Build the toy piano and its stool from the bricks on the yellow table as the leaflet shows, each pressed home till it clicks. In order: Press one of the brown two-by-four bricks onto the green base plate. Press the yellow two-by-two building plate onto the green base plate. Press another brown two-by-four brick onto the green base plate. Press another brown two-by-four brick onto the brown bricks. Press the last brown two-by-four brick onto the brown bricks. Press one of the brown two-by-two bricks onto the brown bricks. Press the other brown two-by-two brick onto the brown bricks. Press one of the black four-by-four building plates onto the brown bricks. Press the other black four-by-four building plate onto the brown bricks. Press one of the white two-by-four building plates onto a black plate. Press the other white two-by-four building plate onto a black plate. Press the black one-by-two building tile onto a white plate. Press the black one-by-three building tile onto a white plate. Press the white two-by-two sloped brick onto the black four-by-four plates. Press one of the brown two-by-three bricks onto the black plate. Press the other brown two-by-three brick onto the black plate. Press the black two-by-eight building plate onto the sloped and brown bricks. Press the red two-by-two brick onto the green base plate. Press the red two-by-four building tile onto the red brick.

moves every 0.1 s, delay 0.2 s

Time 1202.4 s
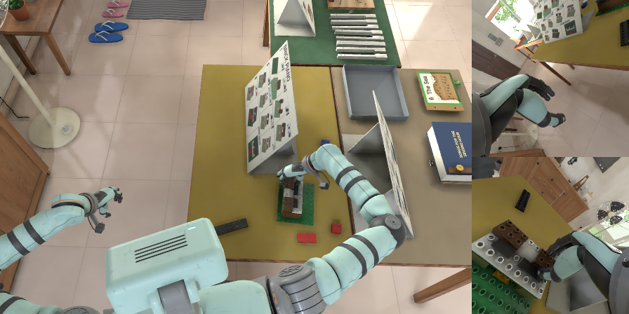C559 R546793403500600499401500516028t512519604i517559605m504560605e597734336 L407767368500600500460500408039t512487604i518435605m503435605e345722294

hold
R499500499
R498500499
R498500498t502511498i500493499
R499500497
R501500497
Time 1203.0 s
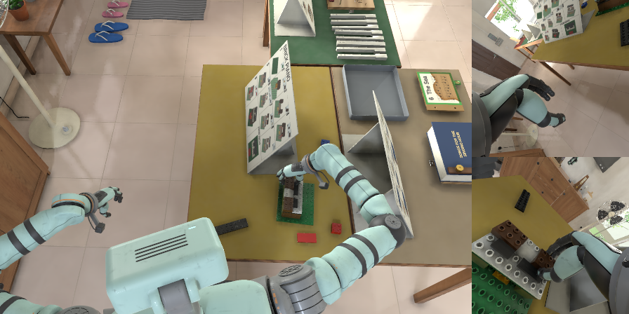C559 R546793403500600499401500516028t512519604i517558605m504560605e597734337 L407767368500600500460500408039t512487604i518435605m503435605e345722294

R502500497
R503500499
R503500500
R501500501
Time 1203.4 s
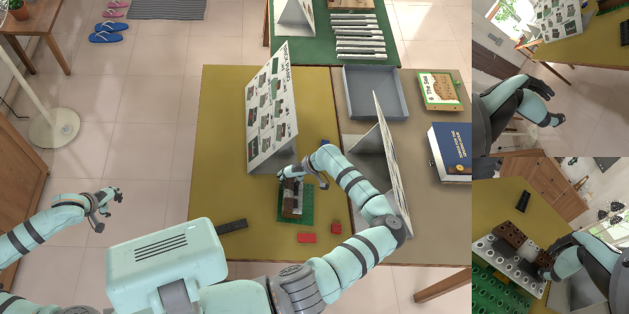C559 R546793402500600499401500516027t512520604i517559606m504560605e597734336 L407767368500600500460500408039t512487604i518435605m503435605e345722294

R500500502
R499500502
R497500501
R497500499
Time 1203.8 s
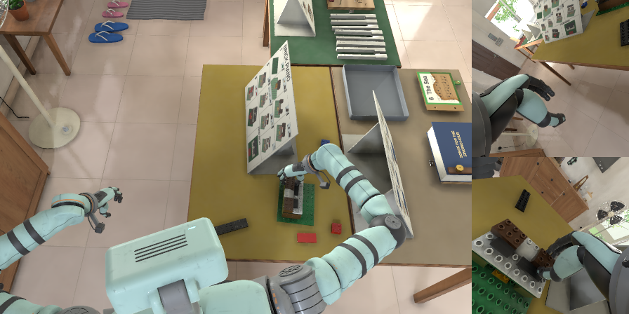C559 R547793403500600499401500516027t514520604i518559606m504560605e597734336 L407767368500600500460500408039t512487604i518435605m503435605e345722294

R497501497
R499502497
R501503498
hold
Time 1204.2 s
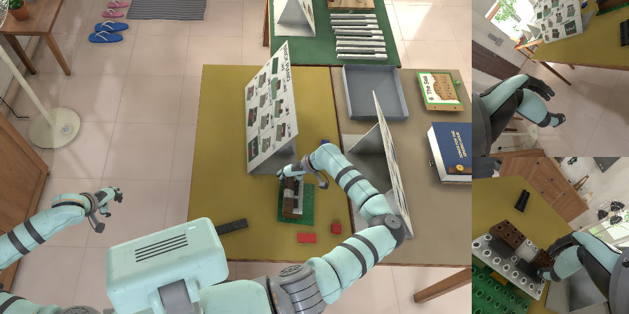C559 R546793403500600499401500516028t512519604i518559606m504560605e596734337 L407767368500600500460500408039t512487604i518435605m503435605e345722294

hold
hold
R501500498
R501497498
R502497498
